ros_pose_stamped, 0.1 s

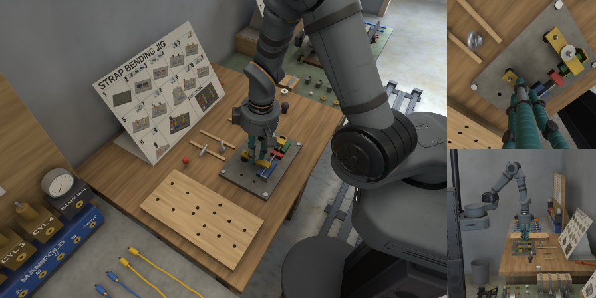R 415 -36 62, 0 0 -100, -21 -98 0, 23. Base. Camera 298 487 741, 25 -58 -77, -93 -37 -2
pose: {position: {x: 0.4151, y: -0.0359, z: 0.0624}, orientation: {x: -0.994, y: 0.106, z: 0.002, w: 0.000}}
gripper: {position: 0.0235}
base: {forward: 0.0000, left: 0.0000, turn_left: 0.000}

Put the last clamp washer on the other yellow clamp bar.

pose: {position: {x: 0.4151, y: -0.0359, z: 0.0623}, orientation: {x: -0.994, y: 0.106, z: 0.002, w: 0.000}}
gripper: {position: 0.0377}
base: {forward: 0.0000, left: -0.0001, turn_left: 0.000}
